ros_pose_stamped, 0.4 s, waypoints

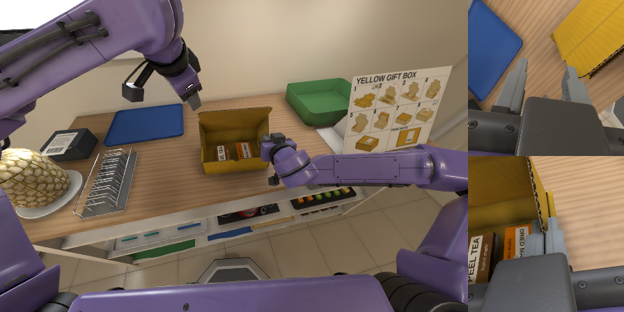R 510 -137 119, 90 7 -42, 8 -100 -1, 6. L 504 91 283, 52 -1 -85, -70 -58 -42, 44. Base. Head -3 50. Camera 126 -4 496, 64 -3 -77, -5 -100 0
right_pose: {position: {x: 0.5099, y: -0.1369, z: 0.1185}, orientation: {x: -0.842, y: -0.031, z: -0.538, w: 0.024}}
right_gripper: {position: 0.0061}
left_pose: {position: {x: 0.5045, y: 0.0909, z: 0.2833}, orientation: {x: -0.856, y: 0.441, z: -0.242, w: 0.118}}
left_gripper: {position: 0.0437}
base: {forward: 0.0000, left: 0.0000, turn_left: 0.000}
head: {pan: -0.053, tilt: 0.879}

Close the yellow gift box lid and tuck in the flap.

right_pose: {position: {x: 0.5104, y: -0.1368, z: 0.1179}, orientation: {x: -0.843, y: -0.031, z: -0.537, w: 0.024}}
right_gripper: {position: 0.0000}
left_pose: {position: {x: 0.5265, y: 0.0444, z: 0.2894}, orientation: {x: -0.775, y: 0.588, z: -0.181, w: 0.147}}
base: {forward: -0.0001, left: 0.0000, turn_left: 0.000}
